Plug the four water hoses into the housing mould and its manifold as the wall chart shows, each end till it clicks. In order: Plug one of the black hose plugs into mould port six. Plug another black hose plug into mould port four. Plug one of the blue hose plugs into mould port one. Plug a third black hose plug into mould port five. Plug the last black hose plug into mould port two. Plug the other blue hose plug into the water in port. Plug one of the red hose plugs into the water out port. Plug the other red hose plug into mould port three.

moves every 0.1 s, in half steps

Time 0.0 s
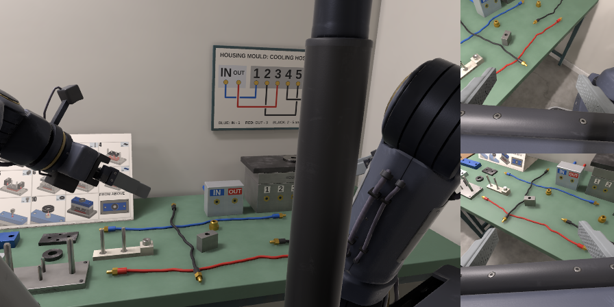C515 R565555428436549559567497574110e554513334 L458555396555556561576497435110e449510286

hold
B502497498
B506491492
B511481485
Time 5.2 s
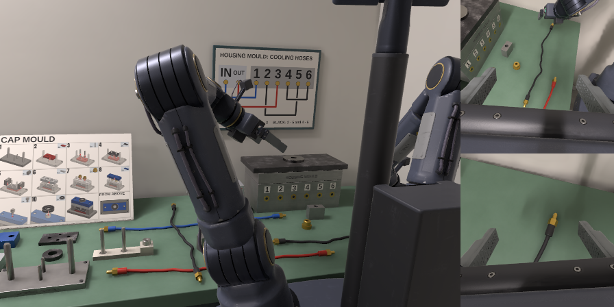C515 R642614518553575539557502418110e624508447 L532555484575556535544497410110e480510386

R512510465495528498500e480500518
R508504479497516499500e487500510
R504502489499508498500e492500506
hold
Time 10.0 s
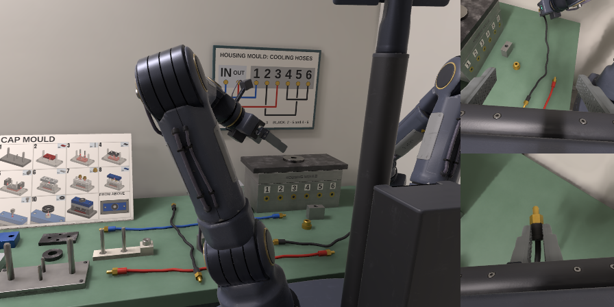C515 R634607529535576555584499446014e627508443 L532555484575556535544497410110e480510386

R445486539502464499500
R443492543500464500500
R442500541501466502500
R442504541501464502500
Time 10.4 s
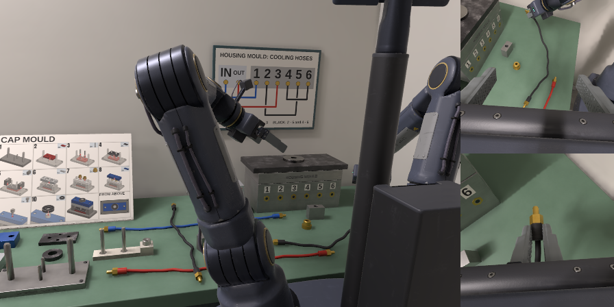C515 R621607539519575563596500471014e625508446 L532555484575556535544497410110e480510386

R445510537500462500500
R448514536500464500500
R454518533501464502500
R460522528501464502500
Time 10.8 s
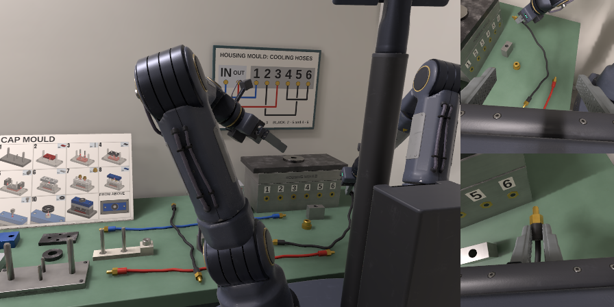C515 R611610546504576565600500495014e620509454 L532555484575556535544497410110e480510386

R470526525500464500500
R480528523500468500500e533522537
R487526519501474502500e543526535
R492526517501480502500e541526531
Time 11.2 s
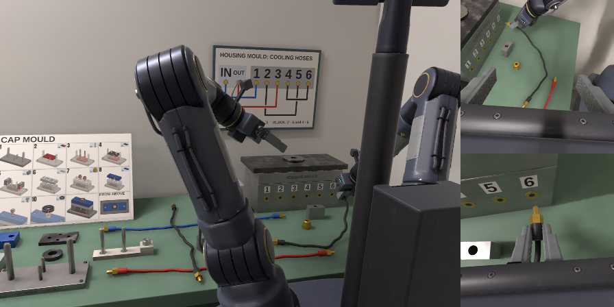C515 R606617552486575564598500521014e625514462 L532555484575556535544497410110e480510386

R495520513500488500500
R497514508500494500500
R497506504
hold
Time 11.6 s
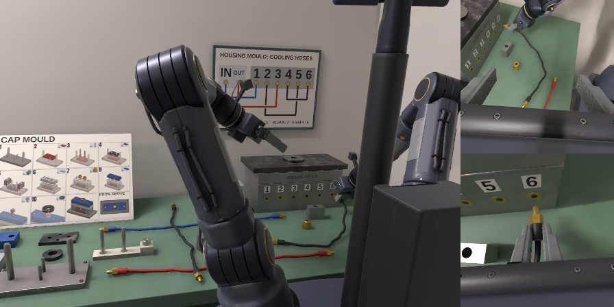C515 R605620554484575564597500525014e628517466 L532555484575556535544497410110e480510386

hold
hold
R499498498500498500500
R499498503
R499498507502498499500
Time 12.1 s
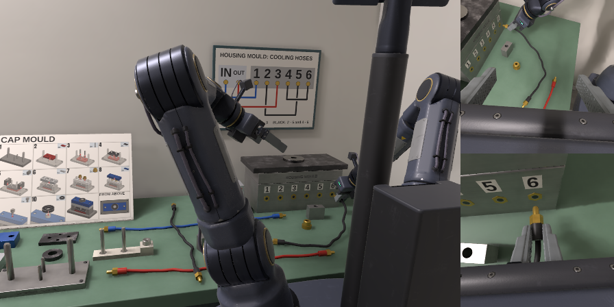C515 R605620554483576563597500526014e630518466 L532555484575556535544497410110e480510386

R497498508
R497498508
R500498509
R497498508
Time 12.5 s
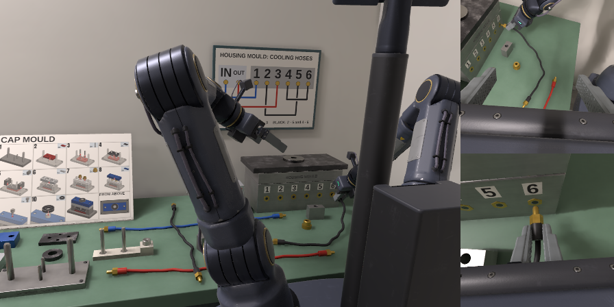C515 R604620557483575564597500526014e631519468 L532555484575556535544497410110e480510386

R497498508
R497498508
R497498508
R499498507
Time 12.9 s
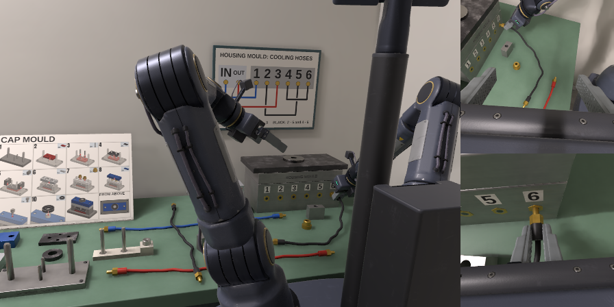C515 R604620559483575564597500526014e632520469 L532555484575556535544497410110e480510386

R497498508
R497498512
R496498515
R496498515
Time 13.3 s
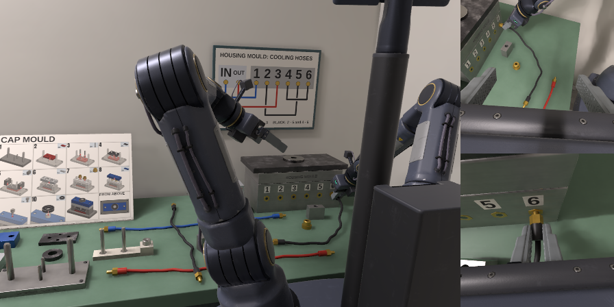C515 R603620560483576563597500526014e633521471 L532555484575556535544497410110e480510386

R496496515
R496494520
R495494522
R494494525
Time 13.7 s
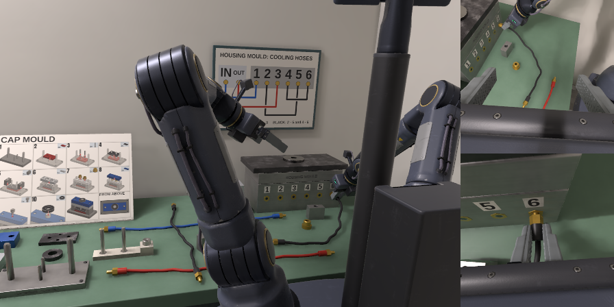C515 R603620561484577562597500526014e635522471 L532555483575556535544497410110e480510386

hold
R495496518
R499496507
R500496504
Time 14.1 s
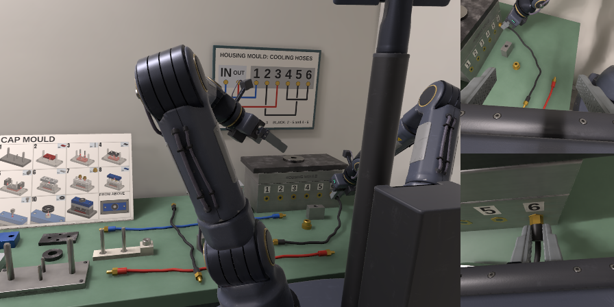C515 R603620562483576563597500526014e634522472 L532555483575556535544497410110e480510386

R500496500
R501496497
R501496493
R502496490
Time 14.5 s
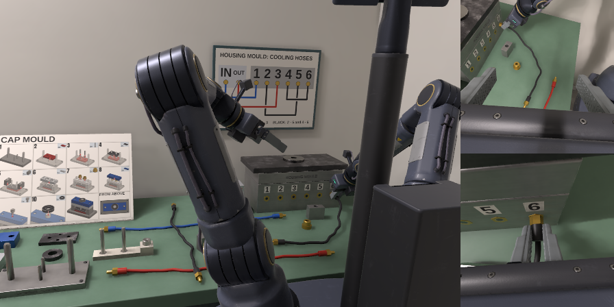C515 R603620562483575564597500526014e633522471 L532555484575556535544497410110e480510386

hold
hold
R500496496
hold
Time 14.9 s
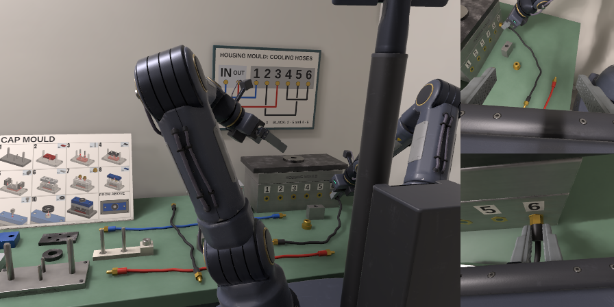C515 R603620562483575564597500526014e633522471 L532555484575556535544497410110e480510386

hold
hold
R499498498
hold
hold
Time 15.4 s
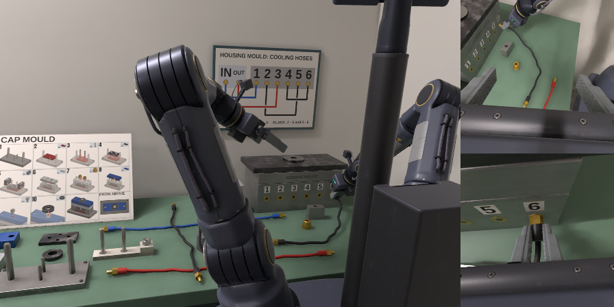C515 R603620562483575564597500526014e633522471 L532555484575556535544497410110e480510386

hold
R501498497500500500516
hold
hold
hold
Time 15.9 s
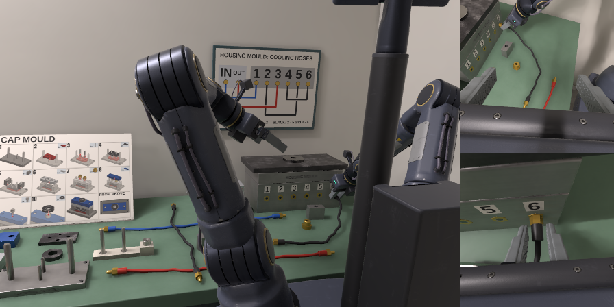C515 R603620562483575564597500526030e633522471 L532555484575556535544497410110e480510386

hold
hold
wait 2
R502490490
R506478480500496500505
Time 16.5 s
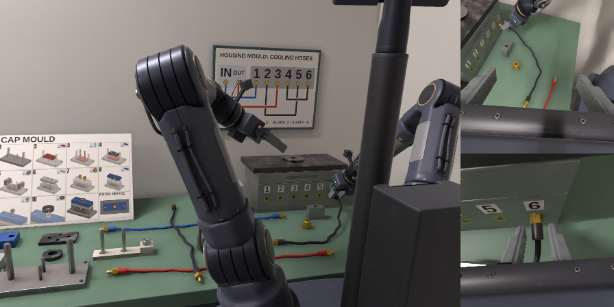C515 R603619561483575564596500526030e634521470 L532555484575556535544497410110e480510386

R506464471500490500500
R502456466500484500508
R490454456500474500500
R475462448500466500500
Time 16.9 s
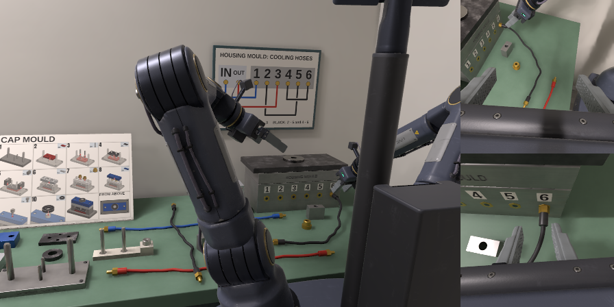C515 R602610552474575560591500541038e646522460 L532555484575556535544497410110e480510386

R458474438500464500500
R440486429501462502504
R430494422501462502500
R427498420498462501500e532518487
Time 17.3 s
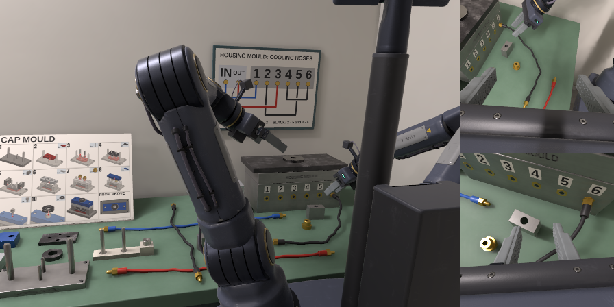C515 R592607539460575552579499562042e653523453 L532555484575556535544497410110e480510386

R427500420498462501500
R428500419501462502504
R427498420501462502500
R428498419500462500500
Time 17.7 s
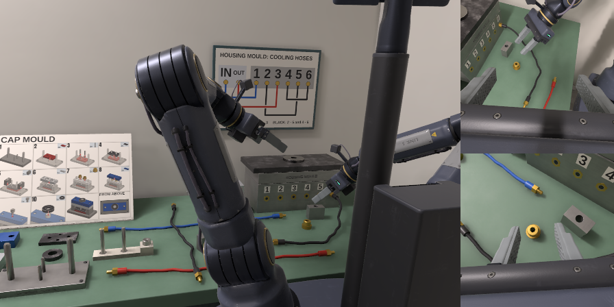C515 R574607519445575537555500583046e658527452 L532555484575556535544497410110e480510386

R431500420500462500500
R431502420499462503500
R433508423499464503500
R436516426500464500503
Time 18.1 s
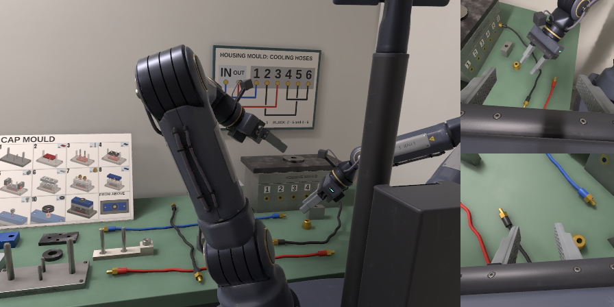C515 R561608504437575522533500594046e660531457 L532555484575556535544497410110e480510386

R443524432500464500500
R456528445498470501500
R470522461498478501500
R481514474500486500500e489508523
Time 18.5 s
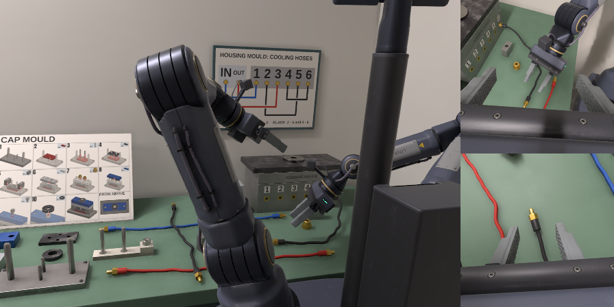C515 R551614492434575506510500600049e658536468 L532555484575556535544497410110e480510386

R491506486e493500508
Re499500503
hold
hold
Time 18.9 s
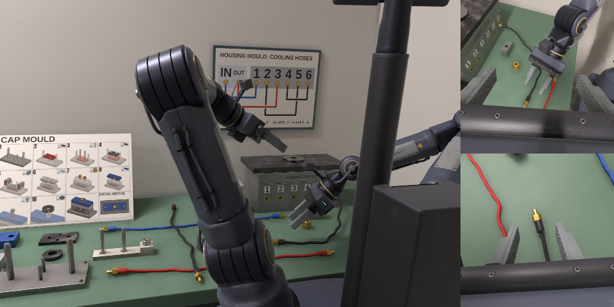C515 R550614491434575506509500600049e657536470 L532555484575556535544497410110e480510386

R497504499500500500495
R493512499500500500492
R485522501
R481530502
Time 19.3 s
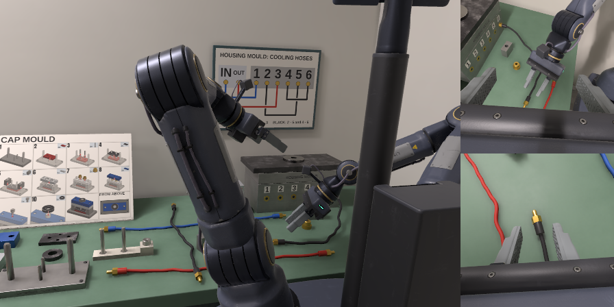C515 R548618491434575505508500600041e654536473 L532555484575556535544497410110e480510386

R478536501500498500500
R478538501501498497500
R483536501
R489530501
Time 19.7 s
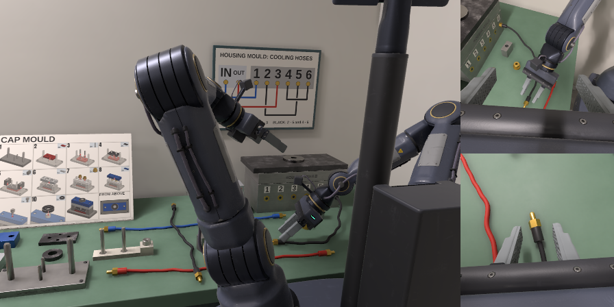C515 R543627492434575505507500600041e645535480 L532555484575556535544497410110e480510386

R496524500
R499520498
R501514497
R501508497
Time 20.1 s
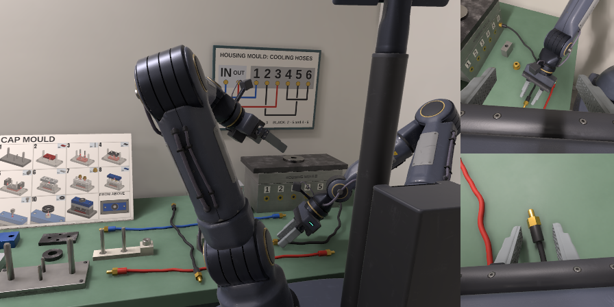C515 R543630492434575505508500600041e640535483 L532555484575556535544497410110e480510386

hold
hold
R499500498500500500460
hold
hold
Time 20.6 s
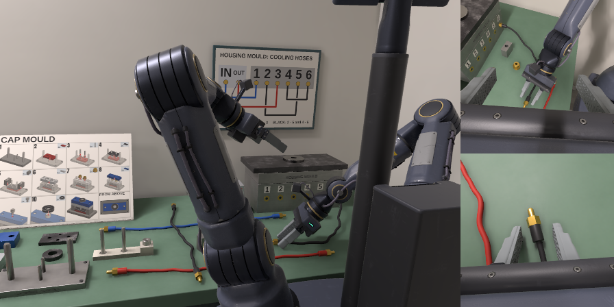C515 R543631492434575505508500600039e639535483 L532555484575556535544497410110e480510386

hold
hold
hold
hold
hold
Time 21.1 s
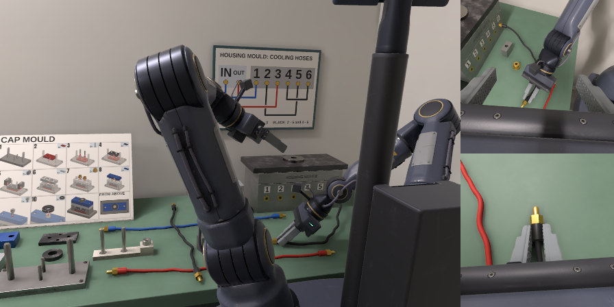C515 R543631492434575505508500600015e639535483 L532555484575556535544497410110e480510386

R501490497500502500500
R502478499500504500500
R503464501500510500500
R504452503500518500500
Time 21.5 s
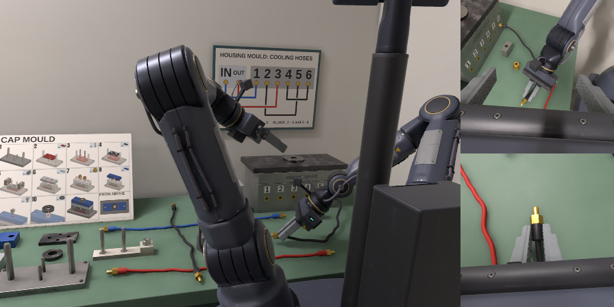C515 R544626493435575509513500599015e641532479 L532555484575556535544497410110e480510386

R508444512501526502500
R516438525501532502500
R527440538500534500500e503456428
R536446549500534500500
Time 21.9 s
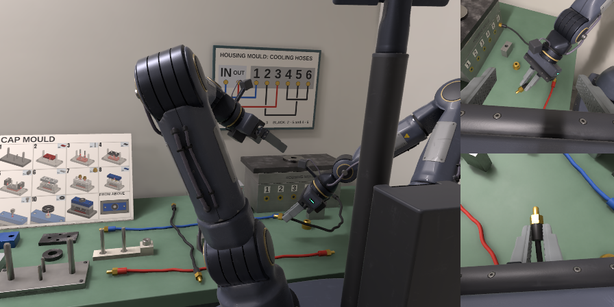C515 R548613500439575524537500593015e640521464 L532555484575556535544497410110e480510386

R543454557500536500500
R550464563500536500500
R554476567500536500500
R554488567502534499500
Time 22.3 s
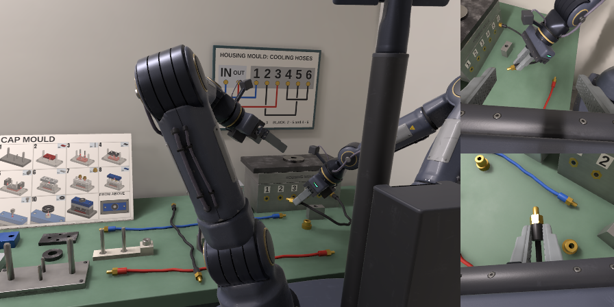C515 R559606514447575539560501580015e641516454 L532555484575556535544497410110e480510386

R556494571502534499500
R558498572500536500500
R557500570500536500500
R555502565502536499500
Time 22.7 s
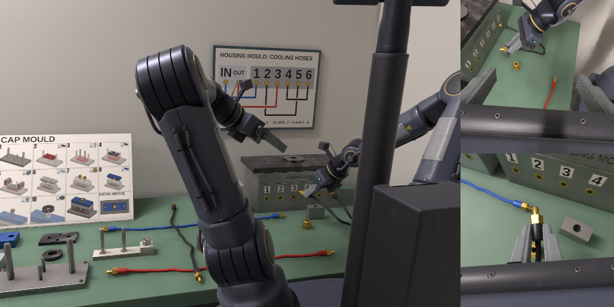C515 R571607530459575552579501561015e638515454 L532555484575556535544497410110e480510386

R551508562502536499500
R544512556500534500500
R534520548499534498500
R522526543501534497500
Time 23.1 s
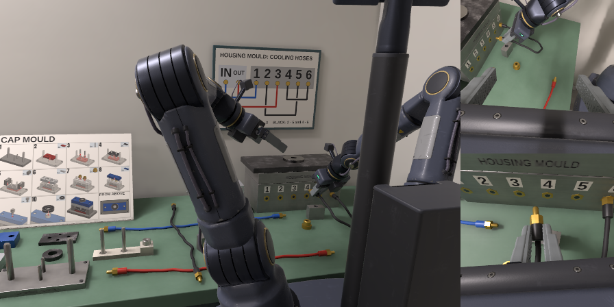C515 R579611542475576560592500538015e630514459 L532555484575556535544497410110e480510386

R508528531502528499500
R500528524500520500500
R499524516500512500500
R498514510501506502500
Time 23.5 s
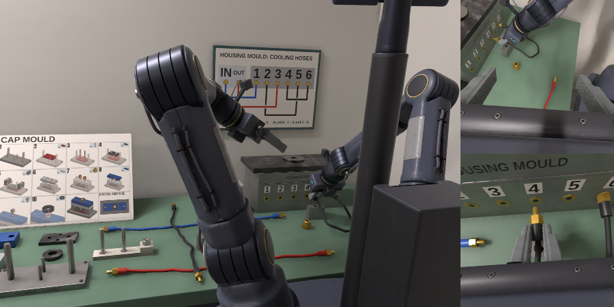C515 R580616547483576563596500526015e623516467 L532555484575556535544497410110e480510386

R499506503
Re492500502
hold
hold
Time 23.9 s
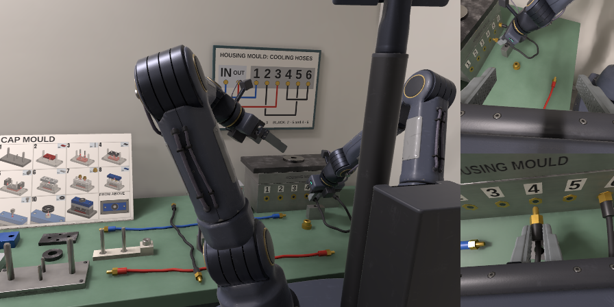C515 R579617548483575564597501525015e622516468 L532555484575556535544497410110e480510386

hold
R500500500
R501502502
R499506503
R498506505501500497500
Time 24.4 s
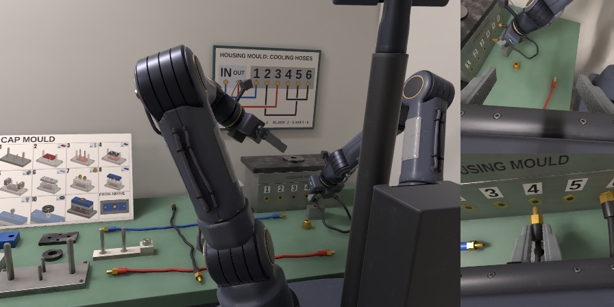C515 R579618549483575563597500525015e622517469 L532555484575556535544497410110e480510386

R498506505
R500506504
R501504506
R499502507
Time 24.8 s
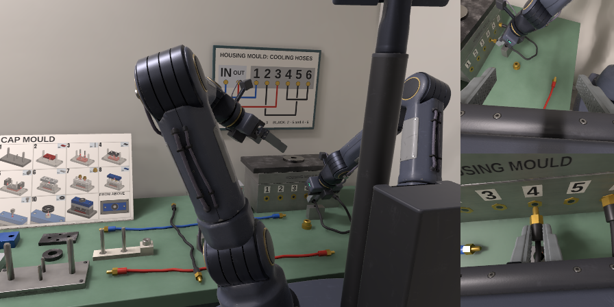C515 R579620551484575564597499525015e621518471 L532555484575556535544497410110e480510386

R497500508
R497498508
R498498510
R498498510
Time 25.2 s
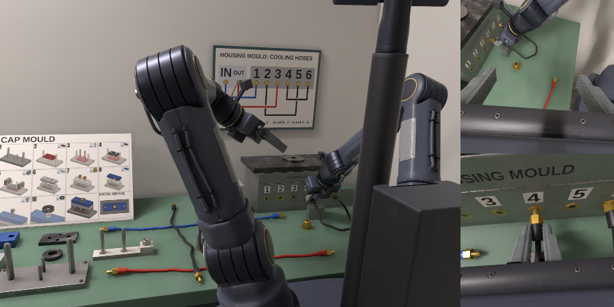C515 R578620553484575564597499525015e620518472 L532555484575556535544497410110e480510386

R498498510
R497498512
R497498517
R496498515
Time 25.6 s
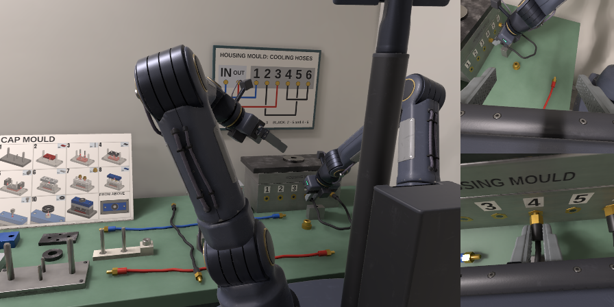C515 R578620554484576563597499525015e619519473 L532555483575556535544497410110e480510386

R495498518
R495498522
R496498524
hold
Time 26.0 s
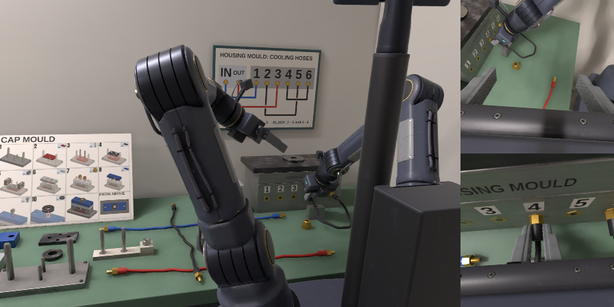C515 R578620555484576563597499525015e618519474 L532555483575556535544497410110e480510386

R498498514
R499498512
R499498507
R500498504
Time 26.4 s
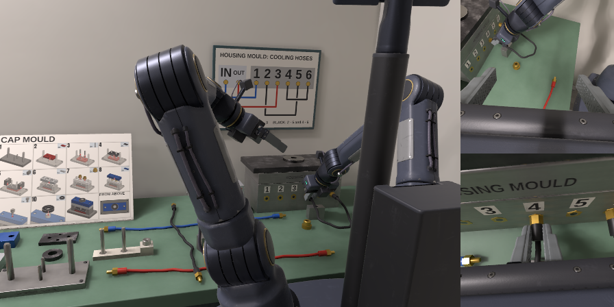C515 R578620555484576563597499525015e618519474 L532555484575556535544497410110e480510386

R500498500
R503498496
R502498495
hold
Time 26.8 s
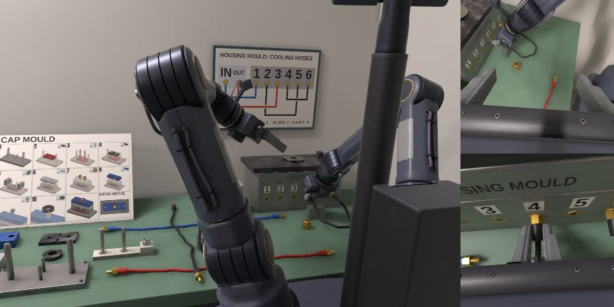C515 R578620555484575564597499525015e619519474 L531555484575556535544497410110e480510386

hold
R502498495500500500516
hold
hold
hold
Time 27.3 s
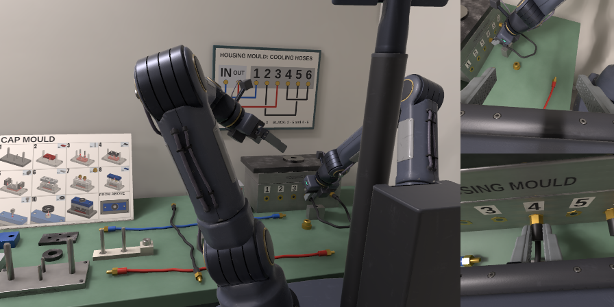C515 R578620555484575564597499525017e619519473 L532555484575556535544497410110e480510386

hold
hold
hold
hold
hold
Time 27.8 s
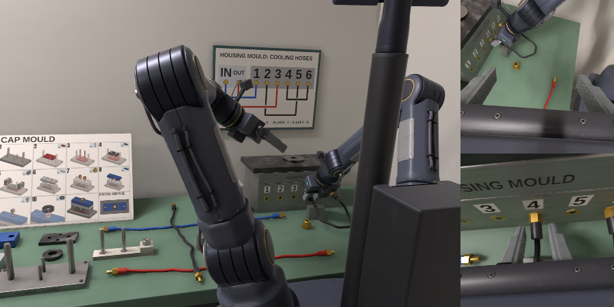C515 R578620555484575564597499525031e619519473 L532555484575556535544497410110e480510386

R501490493 L501498497500500500460
R502478486500500500503 L501498497500500500460
R506462480 L501498497500500500460
R510448475
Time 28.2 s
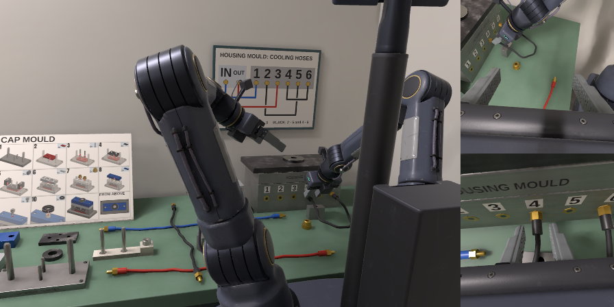C515 R579614552484575564597499525034e620517469 L532555484575556535544497410091e480510386

R518436483503500501500 L501500497500500500460
R526428494 L499500498500500500472
R535424512503500501500
R541426525
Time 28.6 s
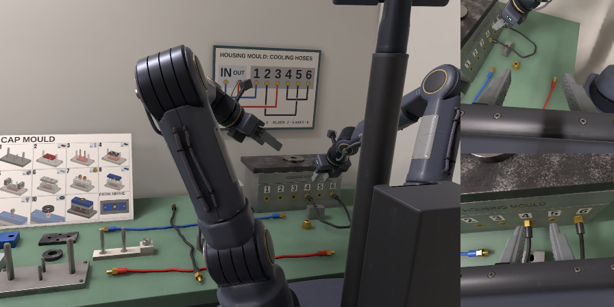C515 R585599552484574565597500525034e628513458 L532555484575556535544497410063e480510386

R542424533503500501503
R546420536 L501498497
R546420536
R547420538503500501504
